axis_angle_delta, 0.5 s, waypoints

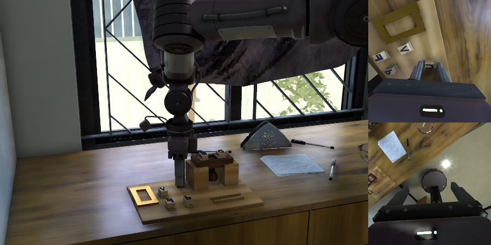R 441 53 388, 0 0 -100, 0 -100 0, 110. L 346 596 34, 0 0 -100, 99 15 0, 36. Base. Camera -669 329 491, 93 23 -28, 24 -97 -1

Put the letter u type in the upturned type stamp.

right position: 0.0 0.0 0.0
left position: -0.1 0.0 -0.2; gripper: 0.0
base: 0.0 0.0 0.0
